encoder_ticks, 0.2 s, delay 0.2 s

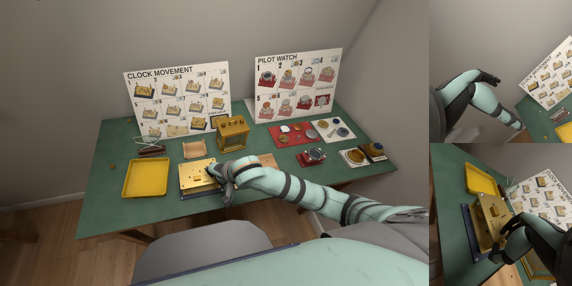R joints 14 33 -48 128 41 -89 56, 313 -74 85, 0 0 -100, 83 56 0, 13, tips 14 21 91, 14 57 91, 6 36 63. L joints 111 62 -69 82 121 -106 79, 533 192 566, 0 0 -100, -100 0 0, 81, tips 13 10 103, 18 -89 104, 3 -90 105. Torso joints 381. Base. Head -12 53. Camera 71 -18 653, 57 -12 -81, -21 -98 0
2207,2428,1499,3508,2512,1032,2691,13,14,21,91,14,57,91,6,36,63,3308,2751,1262,2977,3422,836,2946,81,13,10,103,18,-89,104,3,-90,105,381,0,0,2048,1912,2655

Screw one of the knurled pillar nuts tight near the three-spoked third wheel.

2186,2498,1516,3538,2536,1087,2647,12,14,22,90,14,56,92,6,36,63,3310,2751,1262,2980,3423,835,2950,81,13,10,103,18,-89,104,3,-90,105,381,0,1,2048,1913,2655
